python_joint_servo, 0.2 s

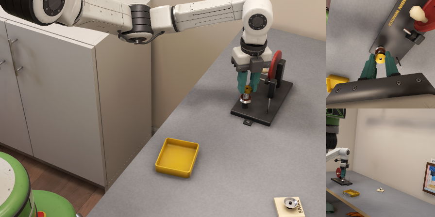R joints 100 -54 -118 81 -48 -106 69, 737 348 87, 0 0 -100, 81 59 0, 25. Torso joints 465. Base. Camera 945 -782 914, -29 72 -63, 92 39 1
arm.servo_j([1.740, -0.943, -2.059, 1.412, -0.844, -1.857, 1.199])
arm.gripper.move(0.025)
torso.move(0.465)
base.move(0.000, 0.000, 0.000)

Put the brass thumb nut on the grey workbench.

arm.servo_j([1.755, -0.914, -2.112, 1.420, -0.799, -1.887, 0.743])
arm.gripper.move(0.000)
torso.move(0.467)
